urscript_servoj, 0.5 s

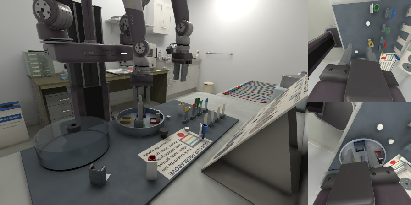R joints -39 37 36 94 1 12 -96, 336 32 909, 0 0 -100, 72 69 0, 43. L joints 8 24 27 109 1 19 66, 391 234 997, 0 -1 -100, 97 -26 0, 43. Torso joints 827. Base. Camera 815 -388 1129, -65 68 -34, 72 70 3
servoj([-0.6722, 0.6440, 0.6365, 1.6410, 0.0143, 0.2145, -1.6793]) # right
rq_move(138) # right
servoj([0.1367, 0.4251, 0.4787, 1.9077, 0.0126, 0.3309, 1.1578]) # left
rq_move(138) # left
set_torso([0.827])
set_base([0.000, 0.000, 0.0000])

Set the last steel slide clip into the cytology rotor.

servoj([-0.5123, 0.3914, 0.5535, 1.7845, 0.0116, 0.4088, -1.3378]) # right
rq_move(132) # right
servoj([0.1363, 0.4271, 0.4779, 1.9051, 0.0117, 0.3326, 1.1592]) # left
